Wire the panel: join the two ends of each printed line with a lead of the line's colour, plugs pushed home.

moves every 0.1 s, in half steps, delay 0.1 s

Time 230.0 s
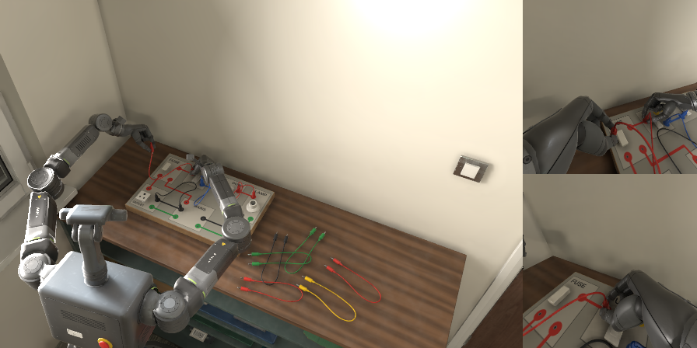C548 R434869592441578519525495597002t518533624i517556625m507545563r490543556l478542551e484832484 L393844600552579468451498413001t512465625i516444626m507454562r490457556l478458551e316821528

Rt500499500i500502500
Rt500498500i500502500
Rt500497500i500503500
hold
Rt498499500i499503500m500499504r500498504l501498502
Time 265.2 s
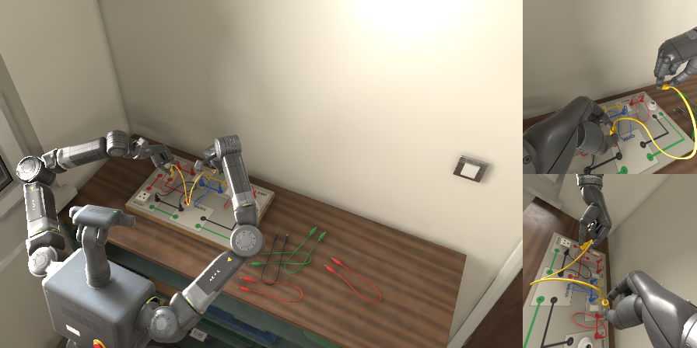C548 R464815544507600502445503583001t512535624i516558626m507545564r490542558l478541553e491799458 L421824552549582470453496412002t515465624i516441625m506455565r490457558l478459552e312808530

R511526557488532524500 L503508555501500497500
R510528555490532525500t502509497 L503510555501500497500
R511532553490530525500 L502512553500502496500
R513534552493530526500 L502512553
R512536550493532526500 L502512553500500496500
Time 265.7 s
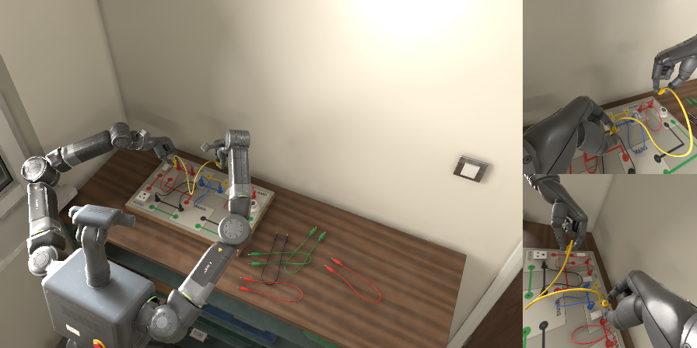C548 R466822558485599493468502595001t512535624i516558626m507545565r490542558l478541553e481804469 L422826565551581469452497413002t515465624i516441625m506455565r490457558l478459552e315812532

R510538546496532527500 L504514552503500496500
R511542544496532527500 L503516550502500495500
R511546539498532528500 L502520548
R509550536498532528500 L503522546501500497500
R509554531501532529500 L503522541501500497500
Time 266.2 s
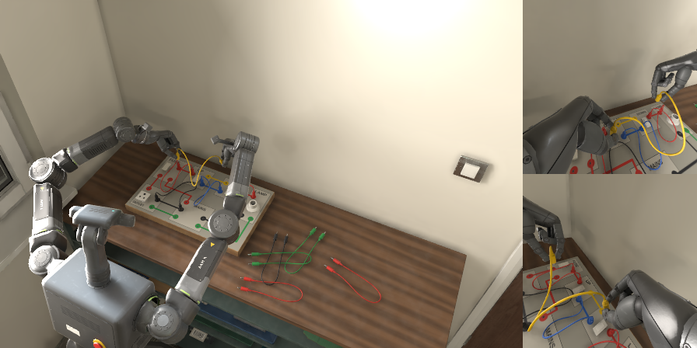C548 R468833570462592496493502600001t512535624i516558626m507545565r490542558l478541553e475812475 L423831578553579469451499413002t515465624i516441625m506455565r490457558l478459552e320817534

R509556527501532529500 L503524537
R508558521503530528500 L502526530501500497500
R506560517505530527500e552550478 L502528526e515514504
R506566513505526524500e546548477 L501528520e512512505
R504572509504522518500 L501528515e511512504
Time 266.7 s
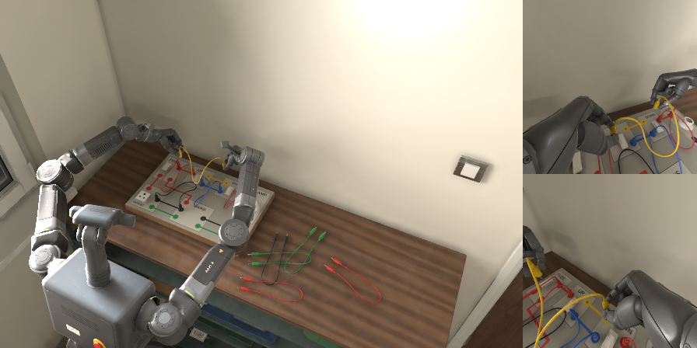C548 R469846577442581509518502598001t512535624i516558626m507545565r490542558l478541553e485823471 L423838587554578469451500413002t515465624i516441625m506455565r490457558l478459552e323820536

R503572505504512512500 L500528509
R499566503 L500524504
R500542500 L500516500
R499516498
L500498496
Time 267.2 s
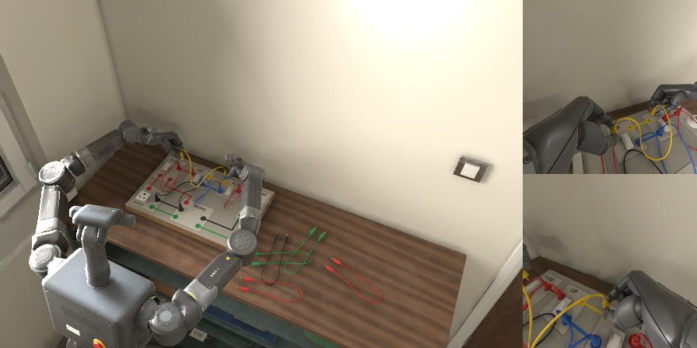C548 R470861579438577515525501597001t512535624i516558626m507545565r490542558l478541553e488831470 L423844589554578469451500413002t515465624i516441625m506455565r490457558l478459552e323823536

hold
R500498496
hold
hold
R502498495 L503496496
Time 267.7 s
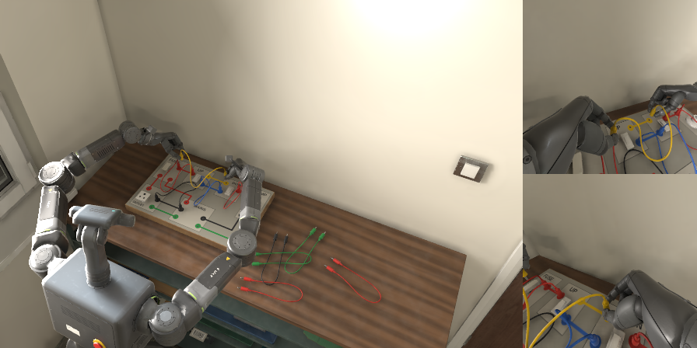C548 R470861579438577515525501597001t512535624i516558626m507545565r490542558l478541553e488831470 L423844589554578470451500413002t515465624i516441625m506455565r490457558l478459552e323823536

hold
hold
hold
hold
R500506496t502510497i501490497
R500512496t503515496i502486495m500500499r500501499l500501500
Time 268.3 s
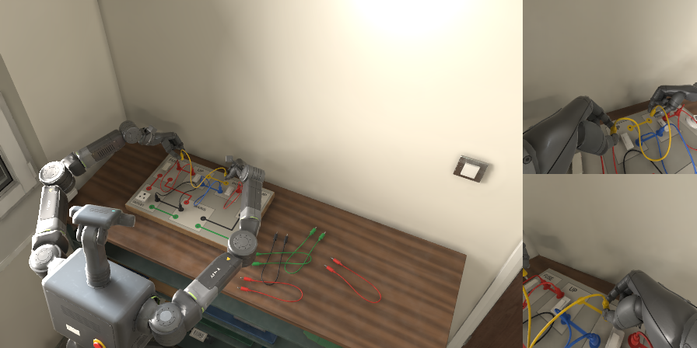C548 R470861579438577515525501597001t512535624i516558626m507545565r490542558l478541553e488831470 L424844589554578469451500413002t515465624i516441625m506455565r490457558l478459552e323823536

R502516495502500499500t503515495m500500498l500501499
R502512495i503485494r500501498
R500510496
R498508496
R498508496
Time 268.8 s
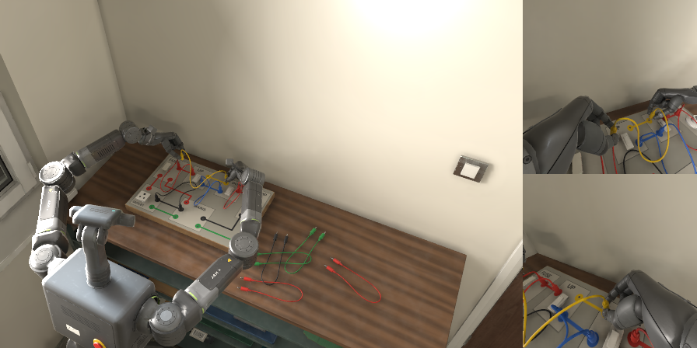C548 R470865579438577516525500597000t512535624i517557626m507545564r490543556l478542551e489833469 L424844589554578469451500413002t515465624i516441625m506455565r490457558l478459552e323823536

R499506498
R501504497
Rt504517495i502485495m500500499l500500499 L501498497
Rt504520493i502482493
Rt504522492i502479492
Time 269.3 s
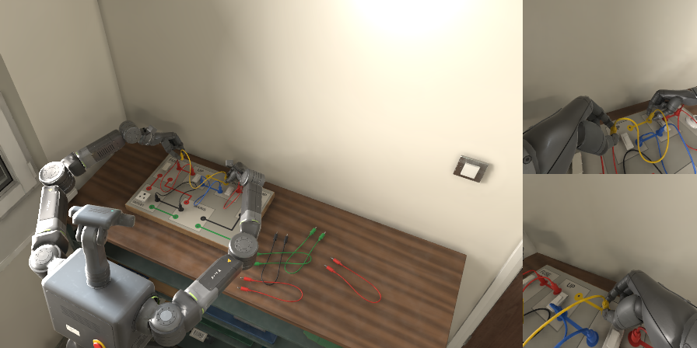C548 R470866579438577516525500597000t513536624i517557626m507545563r490543556l478542551e489834469 L424844589554578470451500413002t515465624i516441625m506455565r490457558l478459552e323823536

Rt504524490i503476489
Rt504526489i502475488
Rt505528488i498474487
Rt508529488i503472486
R498502496
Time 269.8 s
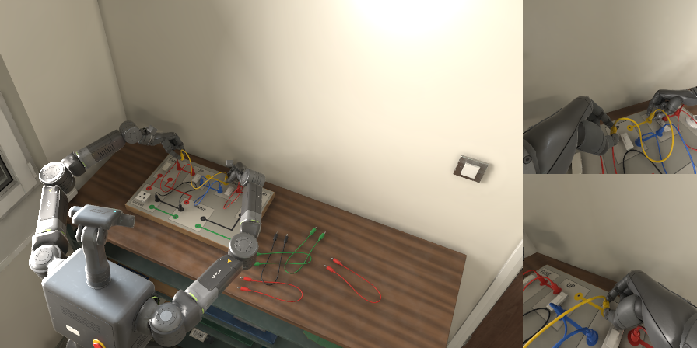C548 R470866579438577516525500597000t510536624i517556626m507545563r490543556l478542551e489834469 L424844589554578470451500413002t515465624i516441625m506455565r490457558l478459552e323823536

R500502496t509529487
hold
Rt508526489i504477489
Rt508523491i504479491 Lt500494498
Rt507520493i503482493
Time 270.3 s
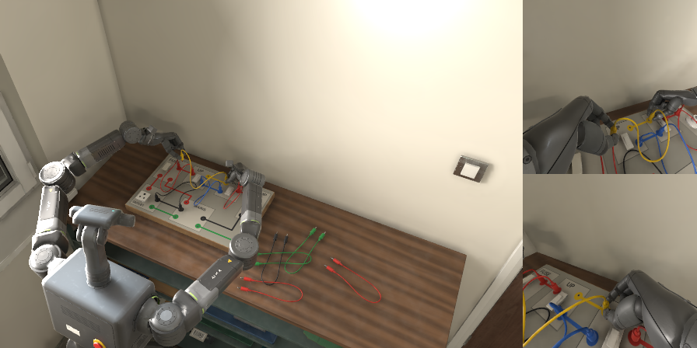C548 R470866579438577515525501597000t511536624i517556626m507545563r490543556l478542551e489834469 L424844589554578469451500413002t515465624i516441625m506455565r490457558l478459552e323823536

Rt506515495i501487495
hold
hold
Rt505514496i502485495
R500498496500502500500
